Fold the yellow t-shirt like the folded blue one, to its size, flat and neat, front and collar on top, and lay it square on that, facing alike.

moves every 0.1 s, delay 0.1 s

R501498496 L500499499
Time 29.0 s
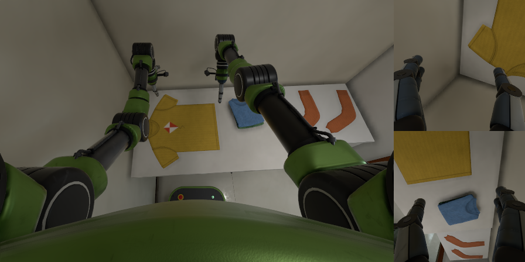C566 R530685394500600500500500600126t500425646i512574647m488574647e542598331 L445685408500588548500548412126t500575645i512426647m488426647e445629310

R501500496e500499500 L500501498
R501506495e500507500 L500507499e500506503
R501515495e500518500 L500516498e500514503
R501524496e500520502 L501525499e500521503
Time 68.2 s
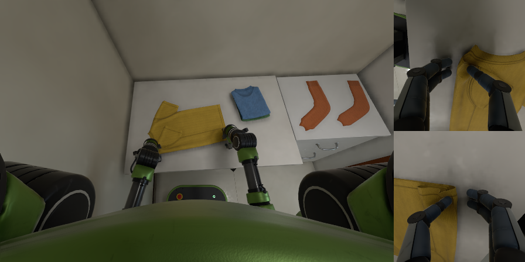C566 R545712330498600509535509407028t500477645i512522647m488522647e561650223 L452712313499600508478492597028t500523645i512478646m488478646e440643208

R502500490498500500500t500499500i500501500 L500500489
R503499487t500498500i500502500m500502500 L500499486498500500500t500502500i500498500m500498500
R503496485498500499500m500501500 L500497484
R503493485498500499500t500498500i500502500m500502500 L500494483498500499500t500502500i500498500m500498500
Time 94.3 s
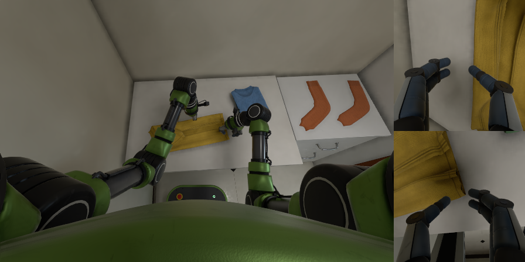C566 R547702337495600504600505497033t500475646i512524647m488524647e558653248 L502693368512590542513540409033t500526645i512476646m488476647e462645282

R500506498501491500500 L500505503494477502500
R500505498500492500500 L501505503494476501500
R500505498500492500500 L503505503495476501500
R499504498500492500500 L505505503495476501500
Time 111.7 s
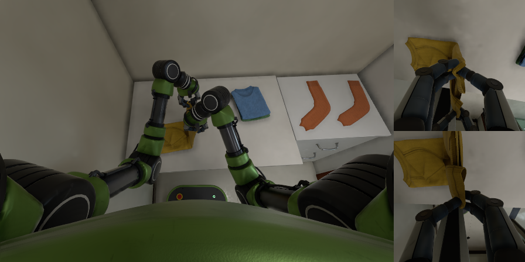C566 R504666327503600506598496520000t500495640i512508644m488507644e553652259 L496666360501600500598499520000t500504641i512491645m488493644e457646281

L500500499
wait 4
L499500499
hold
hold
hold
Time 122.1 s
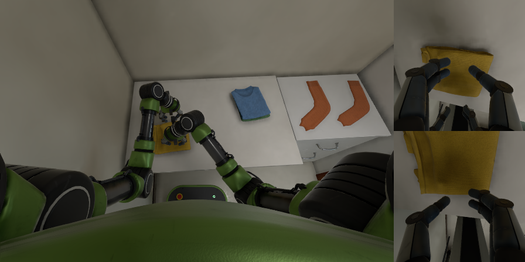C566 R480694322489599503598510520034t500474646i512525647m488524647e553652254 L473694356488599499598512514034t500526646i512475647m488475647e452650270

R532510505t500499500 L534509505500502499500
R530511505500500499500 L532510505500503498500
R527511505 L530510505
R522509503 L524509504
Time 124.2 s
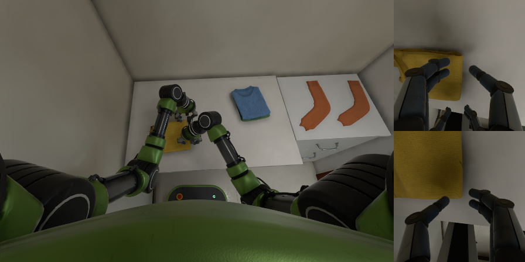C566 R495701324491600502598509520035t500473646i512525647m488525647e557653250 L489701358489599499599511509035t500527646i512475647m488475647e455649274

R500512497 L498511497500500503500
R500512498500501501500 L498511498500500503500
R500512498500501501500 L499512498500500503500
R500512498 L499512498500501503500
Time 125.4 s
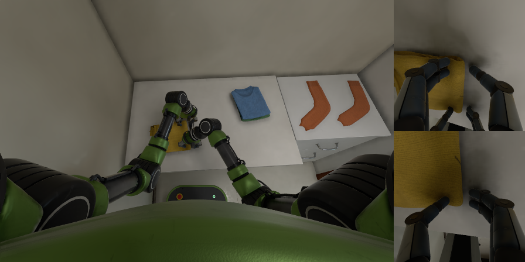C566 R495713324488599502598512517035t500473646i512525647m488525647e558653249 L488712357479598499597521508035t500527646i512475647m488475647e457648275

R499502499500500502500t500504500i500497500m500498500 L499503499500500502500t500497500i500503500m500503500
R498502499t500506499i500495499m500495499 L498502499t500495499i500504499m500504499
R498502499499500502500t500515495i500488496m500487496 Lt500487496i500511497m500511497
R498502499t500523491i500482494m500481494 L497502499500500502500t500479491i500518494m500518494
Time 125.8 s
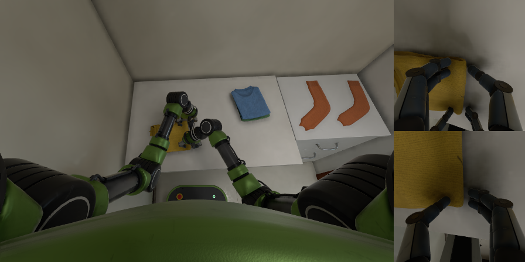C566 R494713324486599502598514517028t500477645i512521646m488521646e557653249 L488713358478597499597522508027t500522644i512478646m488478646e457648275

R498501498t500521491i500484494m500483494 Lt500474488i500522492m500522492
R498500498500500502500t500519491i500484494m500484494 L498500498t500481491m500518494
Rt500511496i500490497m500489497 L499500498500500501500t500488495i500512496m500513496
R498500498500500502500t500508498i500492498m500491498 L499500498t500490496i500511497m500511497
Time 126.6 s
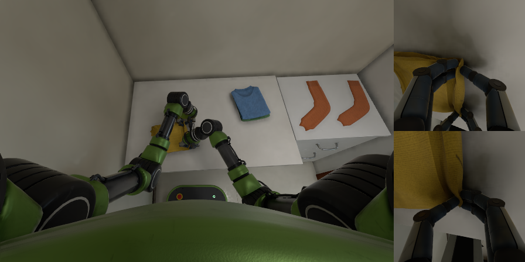C566 R493713323482598501597518517000t500492641i512509644m488509644e558653249 L487713358475597498596526508002t500509641i512490644m488489644e457648275

R497501498499500502500t500514494i500487495m500486495 Lt500480489i500519492m500519492
Rt500518490i500483492m500483492 L497501498500500502500t500478488i500520491m500520491
R497501498500500502500t500521488i500481491m500481491 Lt500478487m500520490
Rt500522487i500480490m500479489 L497501499t500477487i500521490m500520490
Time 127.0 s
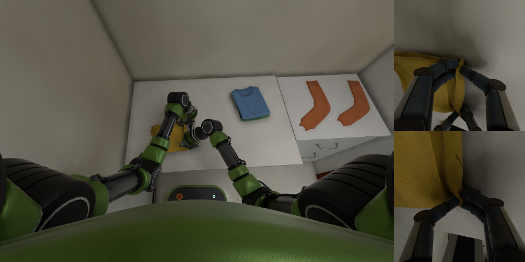C566 R492713323480598500597520516000t500492641i512509644m488509645e558653249 L486713357473596498596527508002t500509641i512490644m488490644e457648275

R498501499500500502500t500522487 L497501499500500501500
R498501499i500480490 L497500499500500501500
R498501499500500502500
R498501499t500522487 L498501499500500501500
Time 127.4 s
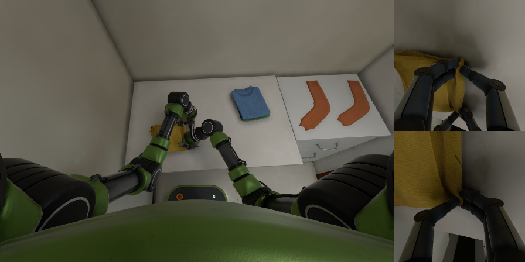C566 R492713323478598500596521516000t500493641i512508644m488508645e558653249 L486713357472596498596528508002t500509641i512490644m488490644e457648275

Lm500521490
hold
Rm500478489
hold
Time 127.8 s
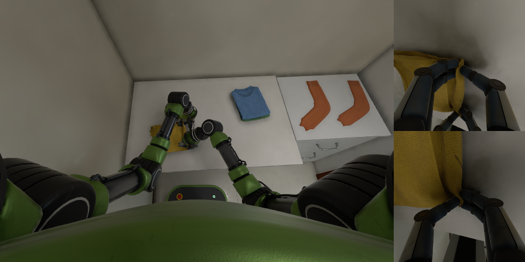C566 R491713323477597500596523516000t500493641i512508644m488508645e558653248 L485713357471596498595529508002t500509641i512490644m488490645e457648275

hold
R499498499 L499498499
R499494498t500523486 L499494499501500499500
R499489498501500500500i500480489 L498490499
R499485498 L498485499502501498500
R498480498502501499500 L497480498503501498500
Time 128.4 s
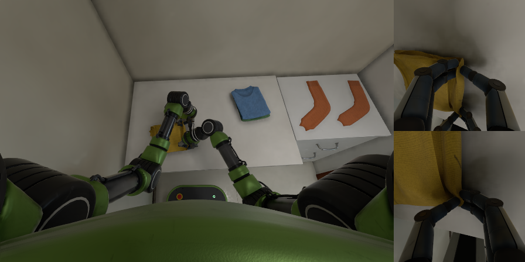C566 R491711323477597501596522517000t500493641i512508644m488508645e558653247 L485710357472596499596528508002t500509641i512490645m488490645e457649274

R497477498503501499500 L497476498503501498500
R496472498504501499500 L496472498503500498500
R495470497504500500500i500480489 L495469498503500497500t500476486
R494468497504500500500 L493468497504500497500
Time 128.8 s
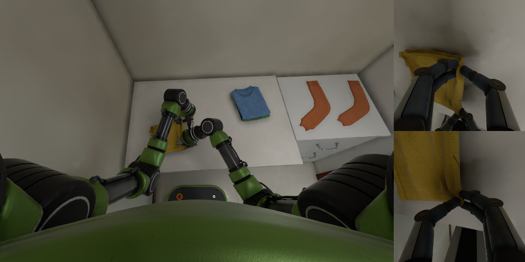C566 R490703322478597505596521516000t500494641i512508644m488508645e559653246 L484702357475597502596525508002t500509641i512490645m488490645e456649272

R492468497504500500500 L492468497504501497500
R491468497504501499500 L491468496504501497500
R490468496504501499500 L490468497504501497500
R490468496504501500500 L490468496503501497500
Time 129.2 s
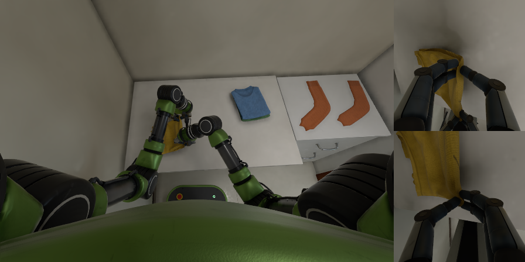C566 R487693322479597509597519517000t500494641i512508644m488508645e559653246 L482692356478597507597521508002t500509641i512490645m488490645e454650269

R490468496504501500500 L490469496503500497500
R492468497504501500500 L491468497504500497500
R492467498 L492468498504501497500
R493467498504500499500 L492467498504501497500
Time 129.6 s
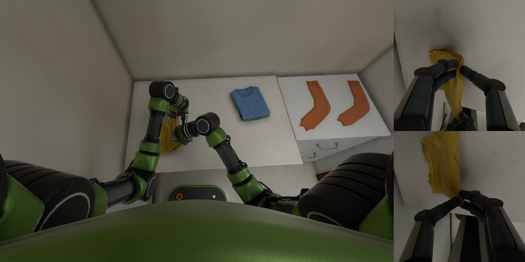C566 R485684321479597513597519517000t500494641i512508644m488508645e559653246 L479683355482598511598518509002t500509641i512490645m488490645e453651268

R493467498504500499500 L493467499503501497500
R494467498504501499500 L494467499503500497500
R495467499504501500500 L494467500504500497500
R495467500504501500500 L495467500504500497500
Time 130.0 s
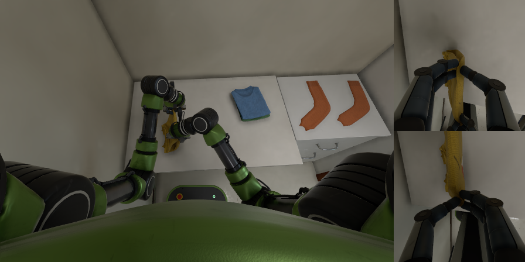C566 R483673321480597517597517517000t500494641i512508644m488508645e558653248 L477673355485598514599514509002t500509642i512490645m488490645e452650268

R496467500504501500500 L495467500504501497500
R497467500504501499500 L496467500504501497500
R498467501504501499500 L498468501504501497500
R499469502 L499469502503501497500
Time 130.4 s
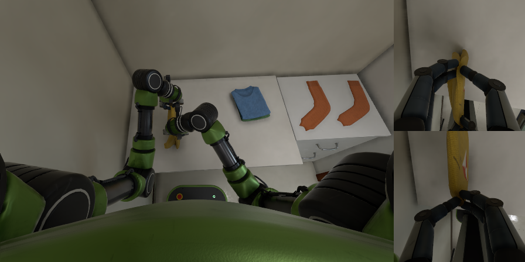C566 R481661322481596522597515517000t500494641i512508644m488508645e555653252 L475661356489597520599509508002t500509642i512490644m488490645e452650271

R501472503503500500500 L500471503503500497500
R502475504503500500500 L501475504503500498500
R502479504503500500500 L502479505
R502483504 L502483504502501499500
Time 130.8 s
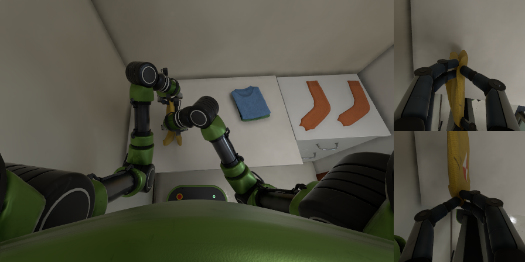C566 R482653323481595525597515517000t500494641i512508644m488508645e552652256 L476653357492597523599506508002t500509642i512490644m488491645e452649275

R501487503502500499500 L502488503
R501492502 L501492501501500499500
hold
hold
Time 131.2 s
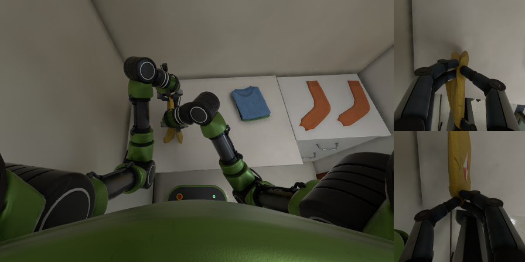C566 R482650325482595527598514517000t500494641i512508644m488508645e550652258 L476650358493597524600505508002t500509642i512490644m488491645e452648277

hold
hold
hold
hold
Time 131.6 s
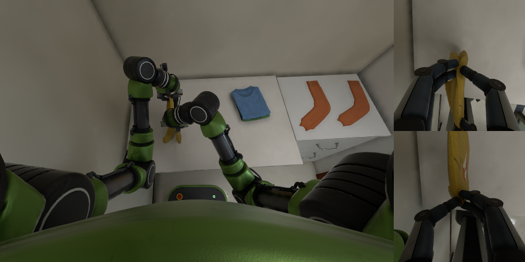C566 R482650325482595527598513517000t500494641i512508644m488508645e550652258 L476650358493597524600505508002t500509642i512490644m488491645e452648277

hold
hold
hold
hold
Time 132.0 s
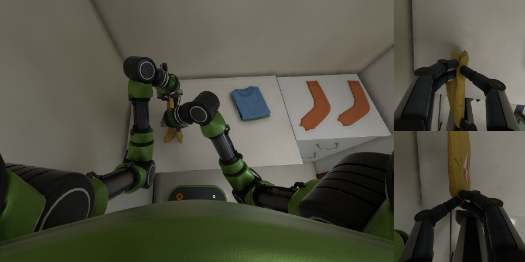C566 R482650325482595527598513517000t500494641i512508644m488508645e550652258 L476650358493597524600505508002t500509642i512490644m488491645e452648277

hold
hold
hold
B500499500
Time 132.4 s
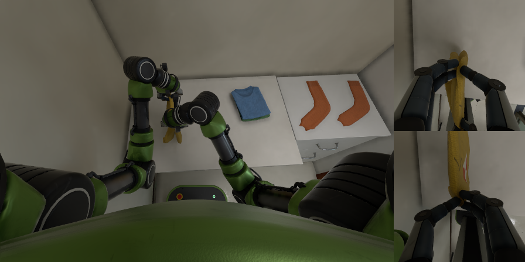C566 R482650325482595527598513517000t500494641i512508644m488508645e550652258 L476650358493597524600505508002t500509642i512490644m488491645e452648277

B499495502
B498489504
L502499499 B498481506
R504498498500500501500 B497474508
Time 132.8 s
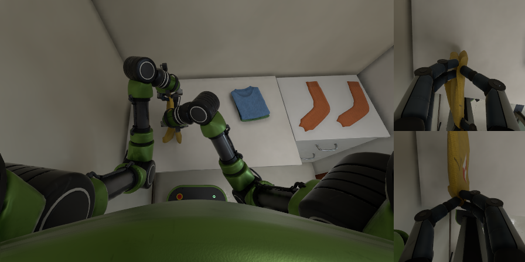C567 R479651321483595526598513518000t500494641i512508644m488508645e549652255 L473651355493597524599505509002t500509642i512490644m488491645e451649273

B496467511
B495461513
R501499498 B494455515
B494449516
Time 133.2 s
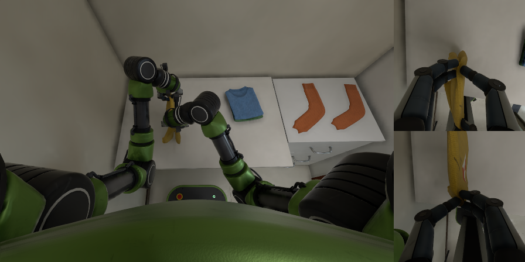C566 R482656322482595526597514519000t500494641i512508644m488508645e551658256 L475656356493597524599505510002t500509642i512490644m488491645e453654273

B493444518
B493440520
B493437521
B492434522
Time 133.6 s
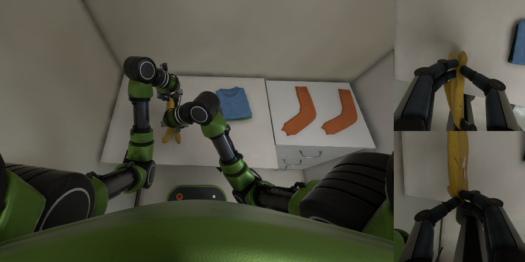C565 R481651324481595526597514520000t500494641i512508644m488508645e552652260 L474651358492597524599505511002t500509642i512490644m488491645e453649276

B492432522
B492430523
B492430523
B491430523
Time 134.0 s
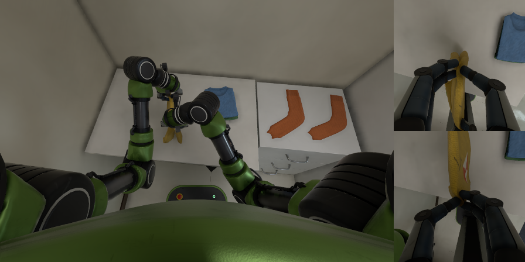C566 R485650322481595526597514520000t500494641i512508644m488508645e555652257 L478650356492597524599505511001t500509642i512490645m488491645e456649273

B492430523
B492432522
B492435521
B492438520
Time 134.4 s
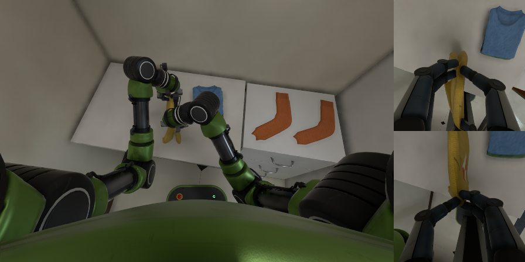C566 R484650326481595526597514520000t500494641i512508644m488508645e554652261 L477650360492597524599505511001t500509642i512490645m488490645e456648277

B493441520
B494445518
B494450516
Li500521489 B495456514
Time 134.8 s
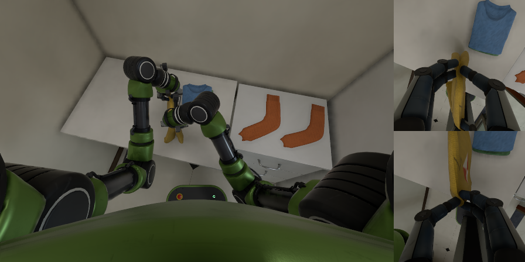C566 R479650324481595526597514520000t500494641i512508644m488508645e549652260 L472650358492597524599506511001t500509642i512490645m488490645e451648275

B495463513
B496469511
B497476508
B498483505
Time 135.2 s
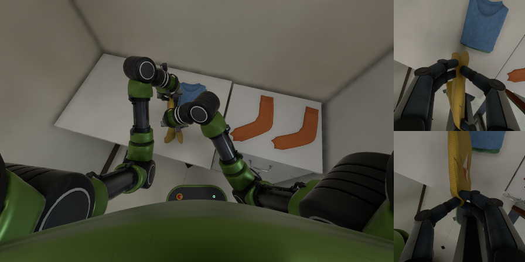C566 R476648329481595526597514519000t500494641i512508644m488508645e544650264 L469648363492597524599506510001t500509642i512490645m488490645e446646280

B499490503
hold
hold
hold
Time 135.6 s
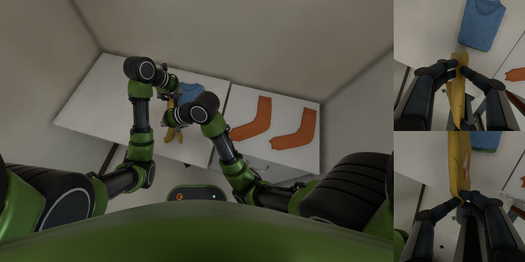C566 R476650325481595526597514518000t500494641i512508644m488508645e545652259 L469650359492597524599505509001t500509642i512490645m488490645e447649277

hold
hold
hold
hold
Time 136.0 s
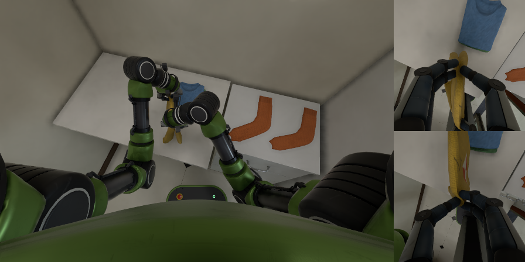C566 R480652323481595526597514519000t500494641i512508644m488508645e549654258 L473652357493597524599505510001t500509642i512490645m488490645e451651275

hold
hold
hold
hold
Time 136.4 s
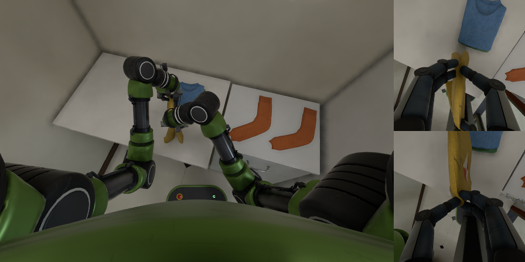C566 R479653323481595526597514519000t500494641i512508644m488508645e549654258 L473653357493597524599505510001t500509642i512490645m488490645e451651275

hold
hold
hold
hold
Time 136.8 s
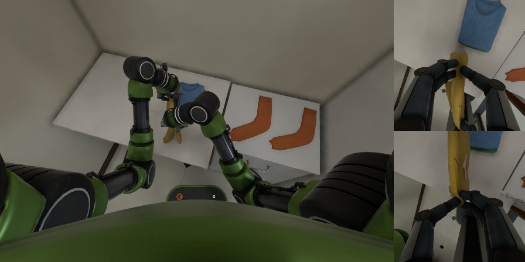C566 R480652323481595526597514519000t500494641i512508644m488508645e549654258 L473652357492597524599505510001t500509642i512490645m488490645e451651275

hold
hold
hold
hold
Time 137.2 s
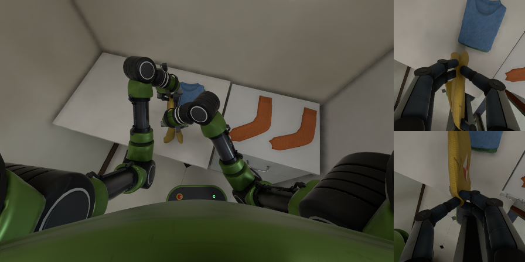C566 R480652323481595526597514519000t500494641i512508644m488508645e549654258 L473652357492597524599505510001t500509642i512490645m488490645e451651275

hold
hold
R501499500500500499500 L501499500500500499500
R501499502501500497500 L501499502500500498500
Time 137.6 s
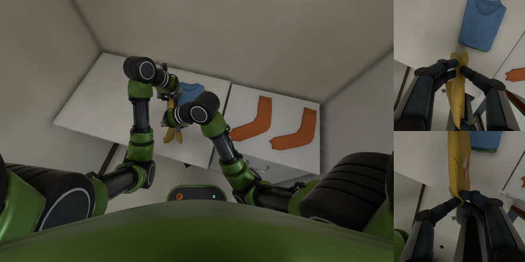C566 R480652323482595526597514519000t500494641i512508644m488508645e549654258 L473652357493597524599505510001t500509642i512490645m488490645e451651275

R501499505501500494500 L501499505501500496500
R501500507502500492500 L501499507501500494500
R501500509502499490500 L501499509501499493500
R502499510502499489500 L501499511501499492500
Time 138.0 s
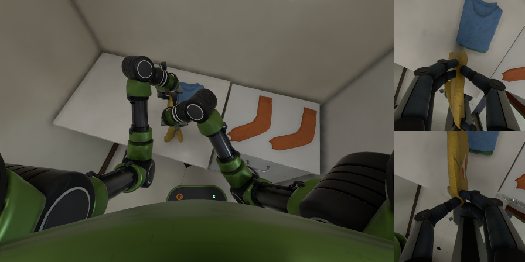C566 R480653326489595528598506519000t500494641i512508644m488508645e546654261 L473652360498597524600500510001t500509642i512490645m488490645e450650276

R503498512503499487500 L502500513501499490500
R503499515503499485500 L502500515501499489500
R504499518504498483500 L502500517502498488500
R505499520504497482500 L501499519502497486500
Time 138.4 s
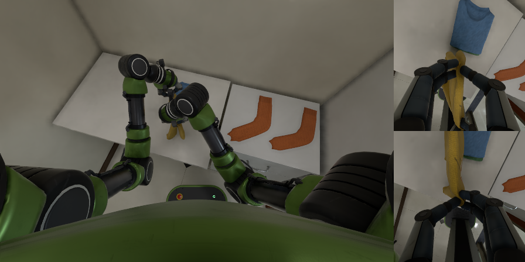C566 R481653331504595530597490520000t500494641i512508644m488508645e541652266 L474653364508596525599488511001t500509642i512490645m488491645e449650277

R506499521505496481500 L501499521502496485500
R507499522505495480500i500480489 L501499522503495485500
R508499524505494480500 L501499523503494486500
R509499525505493480500 L501499523503493486500
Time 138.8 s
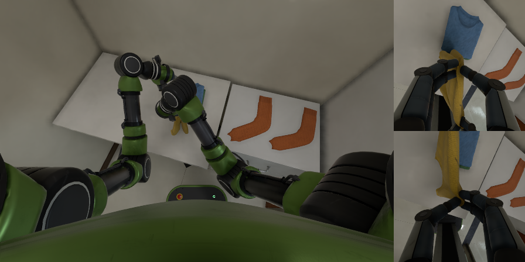C566 R483651338522591536592468524000t500494641i512508644m488508645e533647272 L474651372523593528595472515001t500509642i512490644m488491645e446648279

R509499525506491481500 L500499523503492486500
R510500526506490482500t500521487 L500500523504491486500
R511500527507489483500 L499500523504490487500
R512501528507489483500 L500500523504489487500
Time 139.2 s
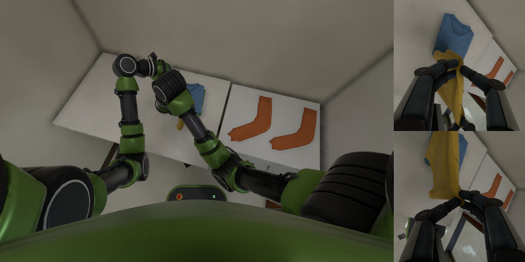C566 R486651347536582545580449530000t500495640i512508644m488508645e529645276 L474651380534588534588458522001t500509642i512490644m488491645e444647279

R513500529508488484500m500478488 L499499523504488488500
R515500529507487484500 L499500523504487489500
R515499530507485486500 L499499522504487489500
R515499530506485487500 L499500521503486490500
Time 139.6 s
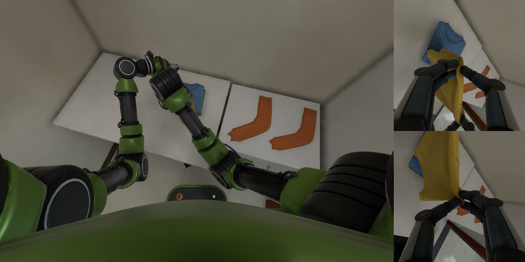C566 R490651356542573555567435535000t500495640i512508644m488508645e528644277 L474651387539583541579447531001t500509642i512491644m488491645e444648279

R516499530506485488500 L498499520503486491500
R516499531505485489500 L499499520503486492500
R516499531505485490500 L499499519502486492500
R515499532504485492500 L499499518502485493500
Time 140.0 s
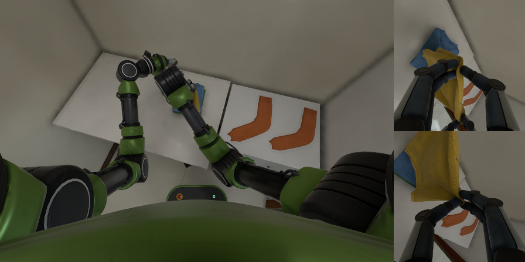C566 R495651368540563567550424541000t500495640i512507644m488508645e530644279 L473650395540577550567438541001t500509642i512491644m488491645e444648278

R515499532504485493500 L499499517501485494500
R515499532503485494500 L499499516501485495500
R515499532502485494500 L500499516500486495500
R514499532501486495500 L500499515500486496500
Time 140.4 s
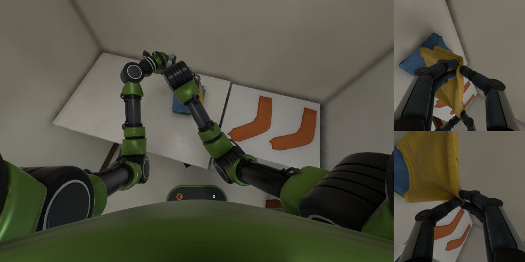C566 R499650379533558575537419546000t500495640i512507644m488508645e532643282 L472651400536574556555434551001t500508641i512491644m488491645e445648278

R514499533500486496500 L501498515499486496500
R513499533500486497500 L501498514499486496500
R513499534499486497500 L502498514498486496500
R512499534499486497500 L502499514498487497500
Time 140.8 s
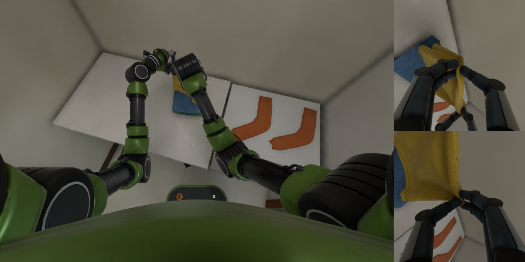C566 R503650390523557579526418551000t500495640i512507644m488507645e533641287 L472650406531574560544433560001t500508641i512490644m488491645e446648279

R511499533499487497500 L503498514498487497500
R511498533499487497500 L503498513499487497500
R510499531499488497500 L503498513499488497500
R509498529500490498500 L504499512499490497500
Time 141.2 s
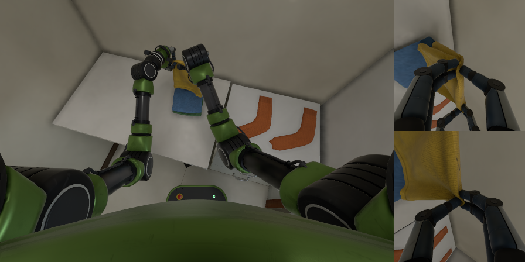C566 R506650401514557581515418555000t500495640i512507644m488507645e535638293 L473650410525574563532433567001t500508641i512490644m488491645e448647281

R507499525500491498500 L504499512499492497500
R506498522500493498500 L504498511499493498500m500521489
R505499519500494498500 L504498510500494498500
R505498516500496499500 L503498509500495499500
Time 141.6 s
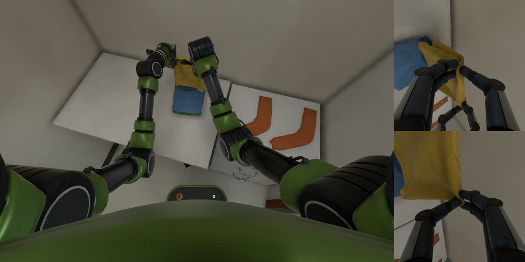C566 R507650409508557582509418557000t500495640i512507644m488507645e535635298 L474650414521574564525433570000t500508641i512490644m488491645e450645284

R504499513500497499500 L502499507
R503498510 L502499506500498499500
R502499506
hold
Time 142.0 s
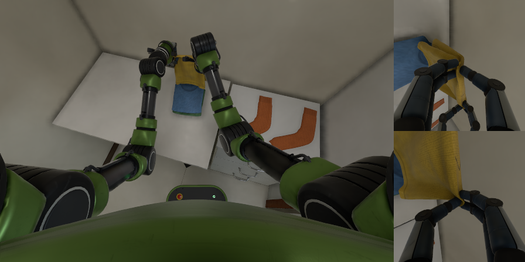C566 R508650413506557582507418557000t500495640i512507644m488507645e535633301 L474650417520574564522433571000t500508641i512490644m488491645e450645286

hold
hold
hold
hold
